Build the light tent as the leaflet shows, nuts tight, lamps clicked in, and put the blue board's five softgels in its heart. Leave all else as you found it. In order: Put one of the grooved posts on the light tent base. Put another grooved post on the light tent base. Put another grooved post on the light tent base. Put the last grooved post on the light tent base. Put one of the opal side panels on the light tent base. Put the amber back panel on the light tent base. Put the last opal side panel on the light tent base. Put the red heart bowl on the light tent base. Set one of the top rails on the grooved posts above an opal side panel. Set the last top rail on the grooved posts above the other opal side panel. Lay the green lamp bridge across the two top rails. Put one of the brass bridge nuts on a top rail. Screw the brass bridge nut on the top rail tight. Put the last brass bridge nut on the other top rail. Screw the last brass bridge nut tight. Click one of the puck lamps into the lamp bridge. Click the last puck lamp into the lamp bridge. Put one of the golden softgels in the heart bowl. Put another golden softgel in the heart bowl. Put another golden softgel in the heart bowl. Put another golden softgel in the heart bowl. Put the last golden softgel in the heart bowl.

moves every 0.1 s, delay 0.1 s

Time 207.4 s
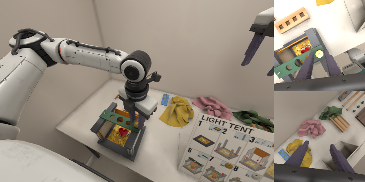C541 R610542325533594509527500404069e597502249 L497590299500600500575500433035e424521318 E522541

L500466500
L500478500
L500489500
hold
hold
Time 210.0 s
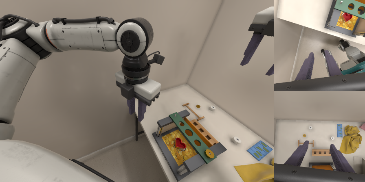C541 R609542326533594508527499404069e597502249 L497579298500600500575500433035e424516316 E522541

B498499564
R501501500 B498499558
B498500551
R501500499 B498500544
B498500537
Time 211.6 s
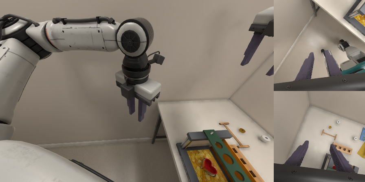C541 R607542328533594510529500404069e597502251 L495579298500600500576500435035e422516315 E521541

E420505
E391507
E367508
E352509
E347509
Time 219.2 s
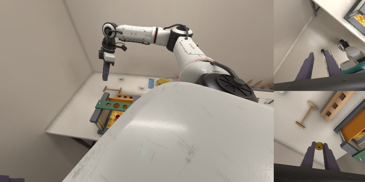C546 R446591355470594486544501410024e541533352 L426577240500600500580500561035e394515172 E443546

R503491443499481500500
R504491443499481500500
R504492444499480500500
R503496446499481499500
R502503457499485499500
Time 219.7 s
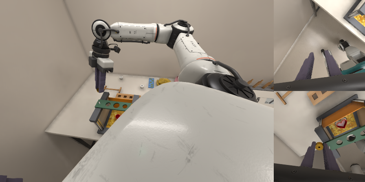C546 R448586324477594477573501432024e538529352 L426576240500600500580500561035e394514172 E443546

R502510470499490500500
R502508485499495500500
R501503496499498500500
hold
hold
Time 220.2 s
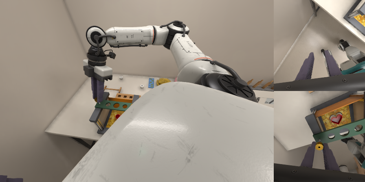C546 R449589316480594473579500439024e536530352 L426576240500600500580500561035e395514172 E443546

hold
hold
hold
R500500501
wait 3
R500504500
R500507500
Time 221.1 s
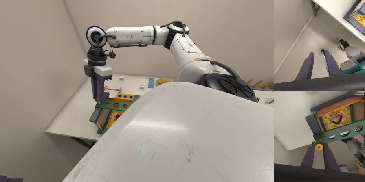C546 R449589317480594473579500439024e536531352 L426576240500600500580500561035e395514172 E443546

R500508500
R500508501
R500508500
R500507500
R500504500
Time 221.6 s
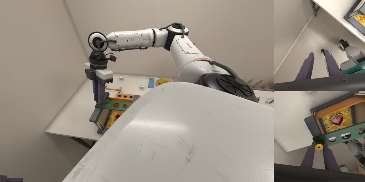C546 R449594317480594473579500439024e536532352 L426576240500600500580500561035e394514172 E443546

hold
hold
R500502500500500500516
hold
hold
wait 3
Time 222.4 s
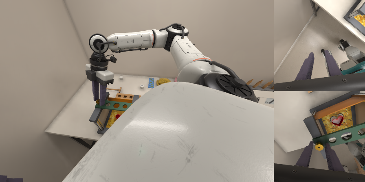C546 R449594317480594473579500439040e536532352 L426576240500600500580500561035e395514172 E443546

hold
hold
R500491501
R500482500500499500500
R501477500501491500500
R501477499501481499500
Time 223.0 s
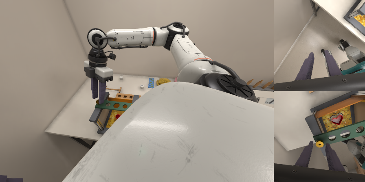C546 R449588317481594473583500444040e535530352 L426576240500600500580500561035e394514172 E443546

R501483499502473499500
R502491499502468499500e480494499
R503496500502466499500e478494498
R503498500502466500500
R503499501502466500500
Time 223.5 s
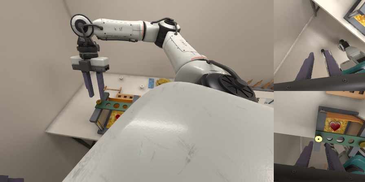C546 R451583316500595470600500500040e524528351 L426577240500600500580500561035e394514172 E443546

R503500501502465500500
R502500501503465501500
R501500501503465501500
R501499502502464501500
R501499502502464502500
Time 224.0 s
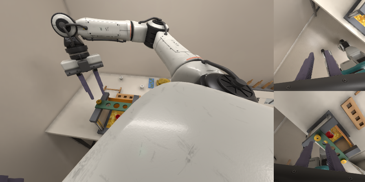C546 R452583317516597480578500563040e513528349 L426577240500600500580500561035e394514172 E443546

R501499502502464502500e489495496
R501500502501464502500e491487495
R500499502501464502500
R500499502501463502500e496486496
R500500502500463502500
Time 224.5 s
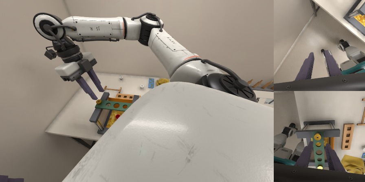C546 R452582318521598496519500598040e508522346 L426577240500600500580500561035e394514172 E443546

R499499502500463502500
R499499501500462502500e499498499
R498499501499462503500
R498499501499463503500
R499499501499463502500
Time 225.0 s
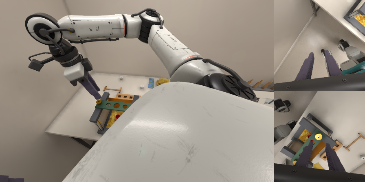C546 R451582319514599509449500586040e509522346 L426577240500600500580500561035e394514172 E443546

R498499500498462501500
R497499499498461501500
R498499499498461501500e509500503
R498499499498462501500
R499499499497462500500
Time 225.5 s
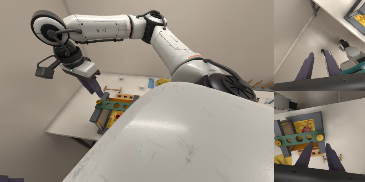C546 R450581319504599512404500529040e512523348 L426577240500600500580500561035e394514172 E443546

R498500499497461500500
R498499499497460500500
R499499498498460499500
R499499498498461499500
R499499499498461499500e507501502
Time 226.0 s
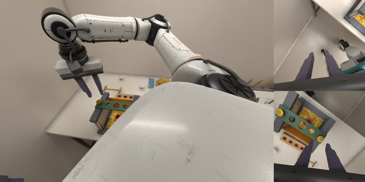C546 R449581318497600507411500455040e516526349 L426577240500600500580500561035e394514172 E443546

R499499499498460498500
R500499499498460498500
R500500498498460498500
R500501499499460498500
R500505499500460497500
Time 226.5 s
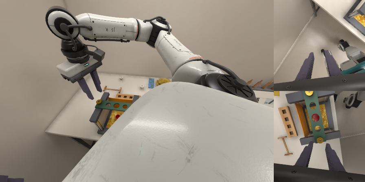C546 R449581317497600501467500406040e517528350 L426577240500600500580500561035e394514172 E443546

R500511499500462497500
R500520499500471498500e500506501
R500525500500481499500e501507501
R501517500500491500500e502506501
R500506500500497500500e502503501
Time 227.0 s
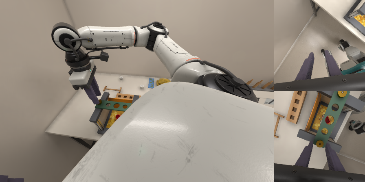C546 R449590317500600500513500401040e516531350 L426577240500600500580500561035e394514172 E443546

R500500500e499502500
Re499502500
hold
R500501500
R500505500500496500500
